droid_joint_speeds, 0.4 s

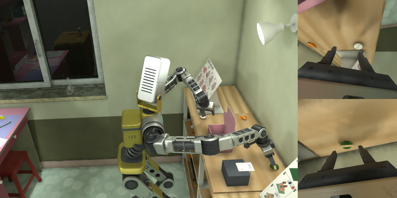R joints 109 32 -116 60 -81 62 -150, 665 -272 74, 45 -2 -89, 5 100 0, 67. L joints 115 34 -104 115 -96 102 -45, 440 183 94, 34 41 -85, -84 54 -8, 67. Torso joints 315. Base. Camera -16 -1353 1121, 4 86 -50, 100 -7 -4

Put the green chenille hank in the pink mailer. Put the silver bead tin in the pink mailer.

[0.00, 0.00, 0.00, -0.01, 0.00, 0.00, -0.01, 0.39, 0.13, -0.02, -0.27, -0.19, 0.39, -0.03, 0.39, 0.39, -0.003, 0.000, 0.000, 0.000]
